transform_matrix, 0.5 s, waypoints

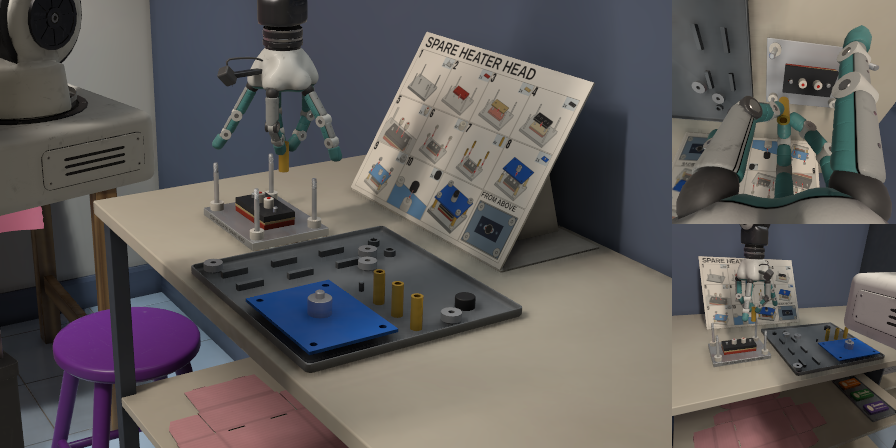R 556 149 149, 0 0 -100, 86 51 -1, 10, tips 0 -13 146, 95 -31 143, 7 10 146, -7 11 146, -92 -30 144. Base. Camera -484 -1125 645, 63 69 -36, 74 -67 1
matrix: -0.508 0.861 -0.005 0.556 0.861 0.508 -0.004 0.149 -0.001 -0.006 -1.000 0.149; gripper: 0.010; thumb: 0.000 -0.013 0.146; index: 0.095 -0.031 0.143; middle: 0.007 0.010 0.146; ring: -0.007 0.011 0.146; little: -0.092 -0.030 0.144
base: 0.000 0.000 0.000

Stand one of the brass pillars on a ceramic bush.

matrix: -0.508 0.861 0.001 0.611 0.861 0.508 0.000 0.248 0.000 0.001 -1.000 0.167; gripper: 0.000; thumb: 0.000 0.001 0.137; index: 0.099 -0.032 0.140; middle: 0.000 0.000 0.139; ring: 0.000 -0.002 0.137; little: -0.090 -0.030 0.145
